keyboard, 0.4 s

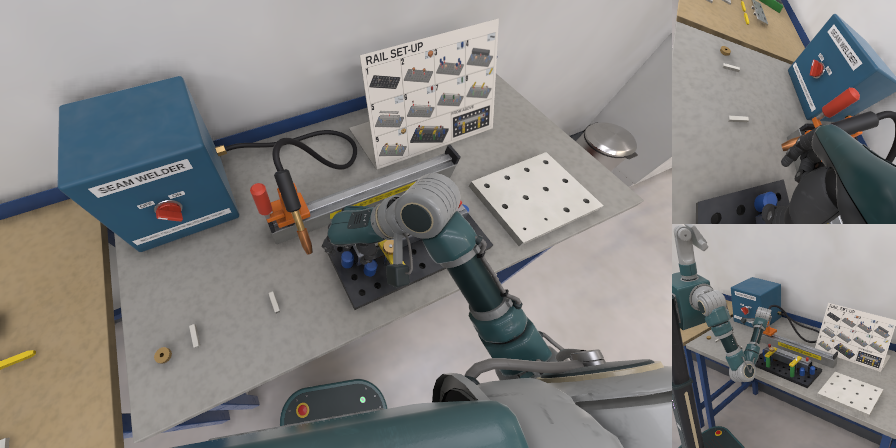R 22 547 253, 1 100 1, -96 1 27, 31, tips 15 15 125, 15 78 126, 6 44 74, -10 40 66, -21 39 59. Base. Head -9 59. Camera 702, 0 86 51, 100 0 0

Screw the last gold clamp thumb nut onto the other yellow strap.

> a90 s37 q6
